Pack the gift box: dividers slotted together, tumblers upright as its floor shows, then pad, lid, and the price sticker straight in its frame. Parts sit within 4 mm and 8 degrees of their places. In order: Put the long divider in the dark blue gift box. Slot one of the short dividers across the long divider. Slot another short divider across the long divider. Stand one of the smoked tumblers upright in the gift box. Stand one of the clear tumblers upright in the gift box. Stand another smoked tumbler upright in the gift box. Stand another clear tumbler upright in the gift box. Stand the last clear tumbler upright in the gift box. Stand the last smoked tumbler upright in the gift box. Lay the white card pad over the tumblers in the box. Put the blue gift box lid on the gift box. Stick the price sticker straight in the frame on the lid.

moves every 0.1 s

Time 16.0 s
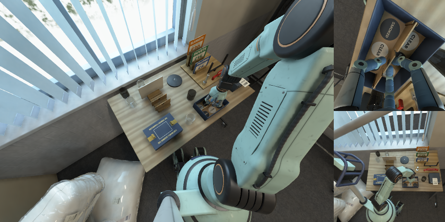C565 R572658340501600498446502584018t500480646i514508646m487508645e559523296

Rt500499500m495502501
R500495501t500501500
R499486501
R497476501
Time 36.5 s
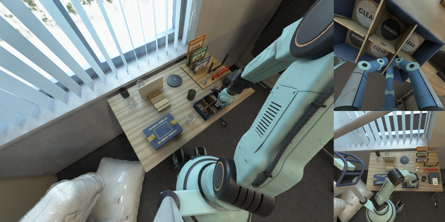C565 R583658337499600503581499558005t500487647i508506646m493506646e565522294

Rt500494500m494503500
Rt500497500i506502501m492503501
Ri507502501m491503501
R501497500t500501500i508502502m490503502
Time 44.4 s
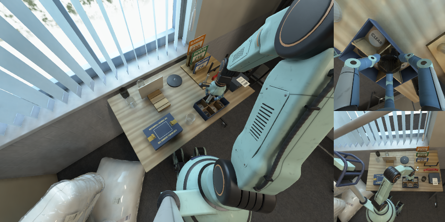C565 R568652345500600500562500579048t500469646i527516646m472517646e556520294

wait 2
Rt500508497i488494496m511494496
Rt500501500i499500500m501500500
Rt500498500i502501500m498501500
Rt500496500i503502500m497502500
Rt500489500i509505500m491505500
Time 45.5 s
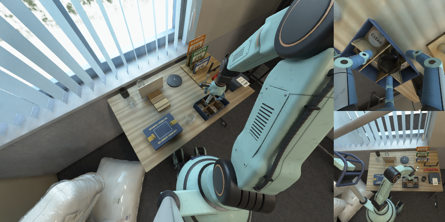C565 R568652345500600500562500579085t500449647i543525647m456525646e556520294

hold
R500494500
R500482500
R494472494503501500500
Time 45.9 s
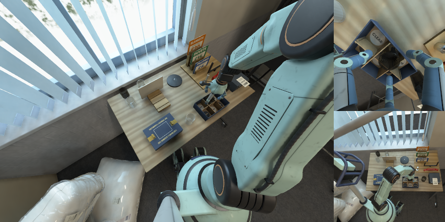C565 R567647344500600501562499578085t500449647i543525647m456526646e556519291

R484468485507503500500
R472475473509504501500
R461487463510505501500
R456497457506506501500
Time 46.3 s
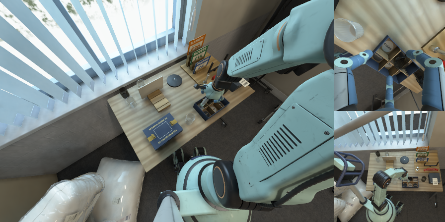C565 R554638332500599514567489573085t500449647i543525647m456526646e551508273

R456501456499507501500
R459503459493506501500
R463504463489505501500
R473506473489504500500
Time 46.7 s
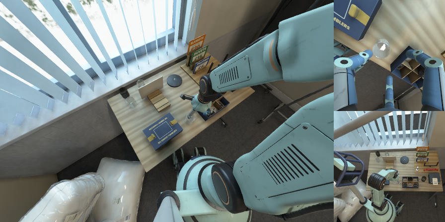C565 R537640315500600505573497568085t500449647i543525647m456526646e547505265

R485507485493502500500
R495506495497501501500
hold
hold
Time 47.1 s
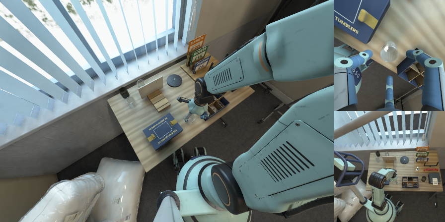C565 R534642312500600500574500567085t500449647i543525647m456526646e546506267

hold
hold
hold
R498508500t500505500i496497500m504497500
R497517501499499500500
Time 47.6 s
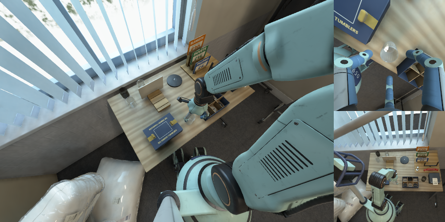C565 R534642312500600500574500567085t500449647i543525647m456526646e546506268

R498520501t500505500i496497500m504497500
R499520501500500500500t500505500i496498500m504498500
R500515500t500505500i496498500m504498500
R500511499t500505500i496498500m504498500
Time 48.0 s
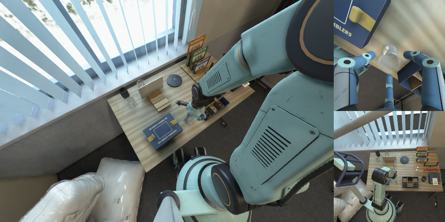C565 R534651312500600499574501567072t500457647i538522647m462522646e543510277

Rt500505500i496498500m504498500
R500501500t500505500i496498500m504498500
Rt500505500i496498500m504498500
Rt500505500i496497500m504498500
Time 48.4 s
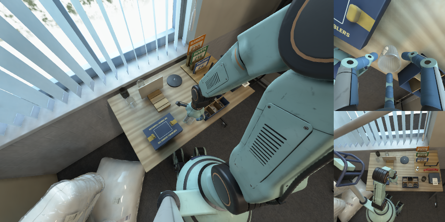C565 R534653312500600500574500567061t500463647i534520647m466520647e543511278

Rt500506500i496497500m504497500
Rt500506500i495497500m504497500
Rt500506500i495498500m504497500
Rt500499500i495498500m504498500
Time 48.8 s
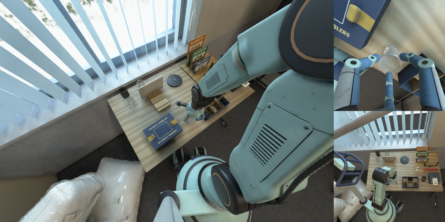C565 R534653312500600500574500567052t500468647i530517647m469517647e543511278

Rt500505498i495497498m505497498
Rt500511496i487492495m513493495
Rt500518494i480488492m520489492
Rt500518493i480488491m521489491
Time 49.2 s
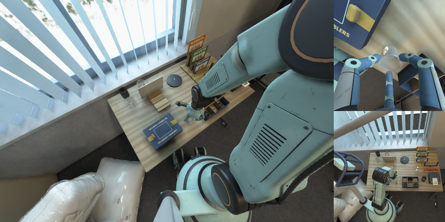C565 R534653312500600500574500567049t500469646i528516646m471516646e543511278

R500498500t500517494i480488491
R500489500m520488492
R500479501
R501470501
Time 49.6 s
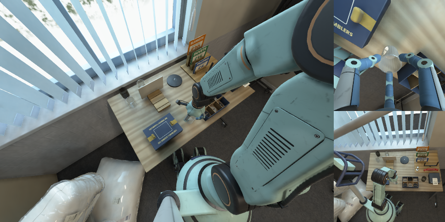C565 R534648312500600500574500567048t500470646i528516646m471517646e544509274

R503464502500501500500
R508462505500503500500
R514463509500505500500
R525469515499508499500
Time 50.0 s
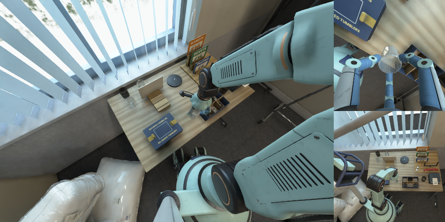C565 R536634314499600500576500565048t500470646i528516646m471516646e548504259

R535478520499511499500
R543490523500514500500
R548500524500516500500
R552506523500517499500
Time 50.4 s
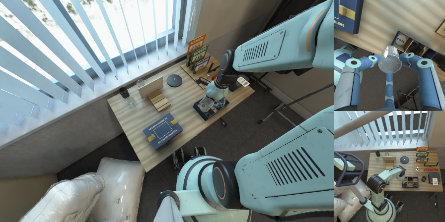C565 R552626323499600500587501550048t500470646i528516646m471516646e550504261

R551509520500517499500
R543510516500514499500
R534510512500511499500
R520509507500507499500i481487491m521489492
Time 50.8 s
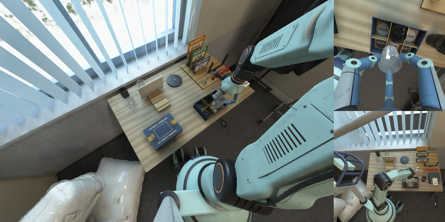C565 R574630331499600499596501527048t500470646i528516646m471516646e555508272

R509507502
R502504500501501499500
hold
hold
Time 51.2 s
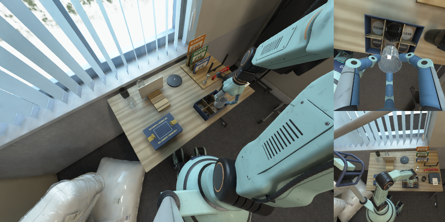C565 R577632332500600500597500524048t500470646i528516646m471517646e556509274

hold
hold
R500507500
R499515500
R499520500
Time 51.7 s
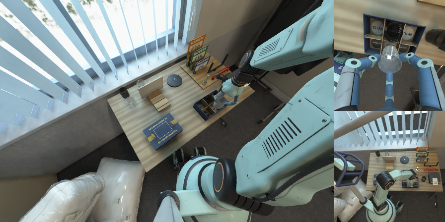C565 R577634332500600500597500524048t500470646i528516646m471517646e556510276

R499523499
R500524499
R500524500
R500521500
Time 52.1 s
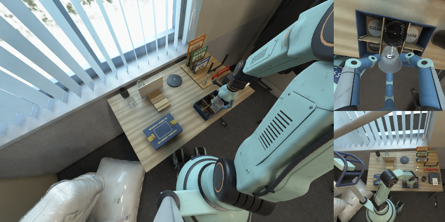C565 R576646332500600500597500524048t500470646i528516646m471517646e558514283

R500517500
R500512499
R500508499
R500504500t500516494i480487491m520488492
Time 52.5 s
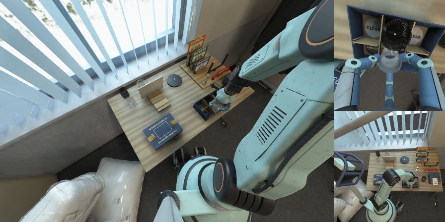C565 R576651331500600500597500524048t500470646i528516646m471517646e560516288

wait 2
Rt500508498i490493497m510494497
Rt500501500i500500501m501500500
Rt500498500i502501500m498501500
Rt500496500i503502500m497502500
Rt500488500i509505500m491505500
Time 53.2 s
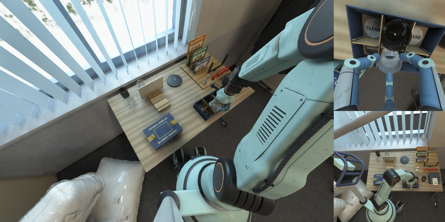C565 R576652332500600500597500524054t500467647i531518647m468518646e560516288

Rt500480500i516509500m484510500
Rt500484500i512507500m489507500
Rt500492500m494503500
Rm499500500
hold
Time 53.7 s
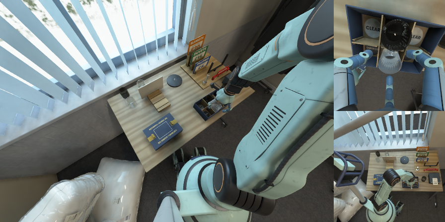C565 R576652332500600500597500524085t500450647i543525647m456525646e560517288

R500494500
R500482500
R504473507503499499500
R510469517508499497500
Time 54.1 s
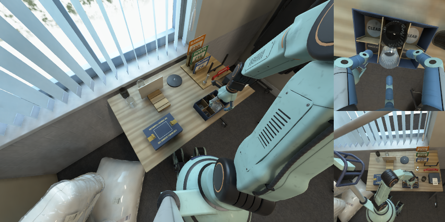C565 R577645333500600502597499525085t500450647i544525647m456525646e558513283

R518476530511498496500
R526488543513497495500
R531499551508496497500
R532503554500496499500
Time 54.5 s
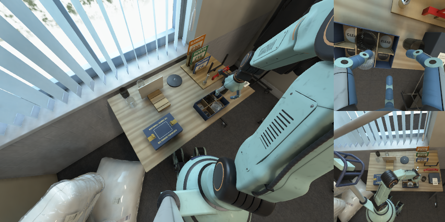C565 R588638350505598517595490528085t500450647i544525647m456525646e561515285

R530504550493497502500
R526505544488497504500
R519506531488497503500
R511507518493498501500
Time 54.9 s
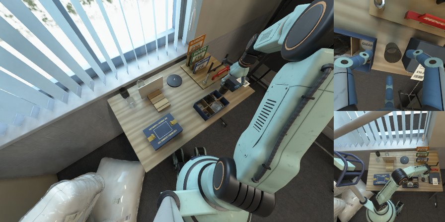C565 R598640368501600502594499534085t500450647i544525647m456525646e569529301

R504506507498500501500
hold
hold
hold
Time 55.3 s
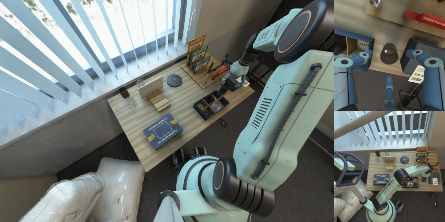C565 R600642370500600500594500534085t500450647i544525647m456525646e571532304

hold
hold
R501508499t500505500i496498500m505497500
R502516498500500499500
R502519498t500505500i496498500
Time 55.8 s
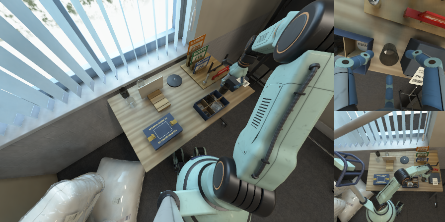C565 R600645370500600500594500534078t500453647i541524647m459523646e571534305

R501519499t500505500i496497500m504498500
R501515499t500505500i496497500m504498500
R501509500t500505500i496497500m504498500
R500505499t500505500i496498500m504498500
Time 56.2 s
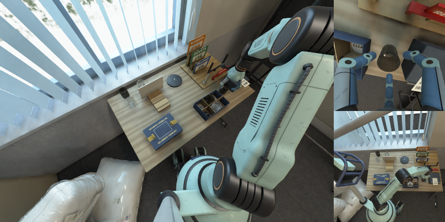C565 R601652369501600500594500534068t500459647i537521647m464521646e572536307

Rt500505500i495498500m504497500
Rt500506500i495498500m504497500
Rt500506500i495498500m504497500
Rt500506500i496497500m504498500
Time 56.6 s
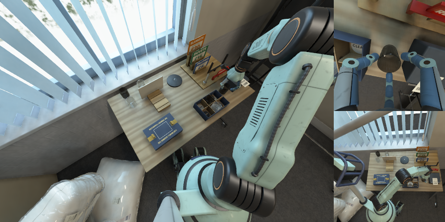C565 R600652369501600500594499534057t500465647i532519647m468518647e572536307

Rt500501500i496497500m504498500
Rt500499500i496497500m504498500
Rt500502500i499499500m501500500
Rt500510497i491495497m509495497
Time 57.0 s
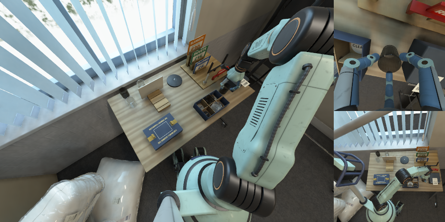C565 R600652369501600500594499534052t500467647i530517647m470517647e572536307

Rt500516495i483491494m516491494
Rt500518493i478488490m521488491
Ri479487491m521488491
R500498500t500516494
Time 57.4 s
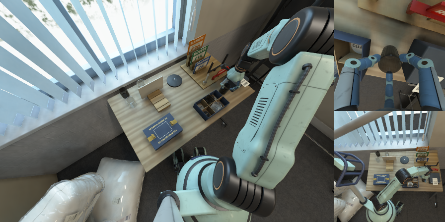C565 R600652369501600500594500534048t500470646i528517646m471516646e572537307

R500489501
R500479501
R500471499
R499465497500501500500
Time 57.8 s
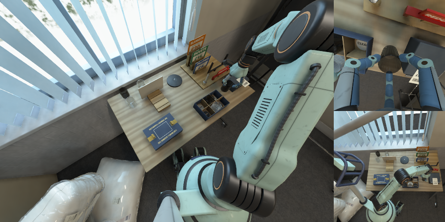C565 R600642369501600500594499534048t500470646i528517646m471516646e571533304

R498461494500503500500
R496462489500506500500
R491468478500513500500
R487477466499520500500
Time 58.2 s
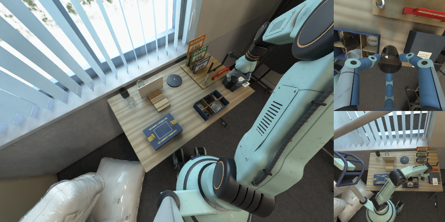C565 R597628361501600500598499519048t500470646i528517646m471516646e567523295

R484491457499525500500
R484504455500526500500m522489491
R486509461500522500500
R489509470499517500500
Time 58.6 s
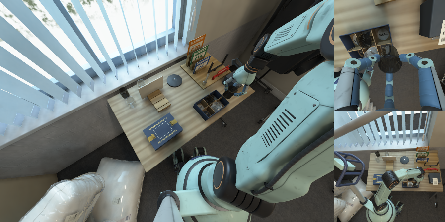C565 R591629344501600501599499484048t500470646i528517646m472517646e562514283

R493508482499511500500
R497507492
R499504498499501500500
R500501500
